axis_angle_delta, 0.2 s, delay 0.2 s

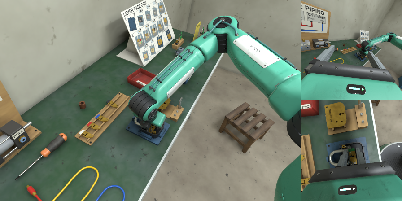R 465 -411 39, -14 -45 -88, -96 29 0, 28. L 506 69 316, 42 -90 -7, -89 -43 15, 110. Base. Camera 410 115 675, 10 -71 -70, -98 -21 7

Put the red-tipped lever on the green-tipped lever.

right position: 4.4 1.0 3.6; rotation: 0.28 0.04 0.96 16.7
left position: 0.0 0.0 0.0; rotation: -0.63 -0.77 0.01 0.1
base: 0.0 0.0 0.0
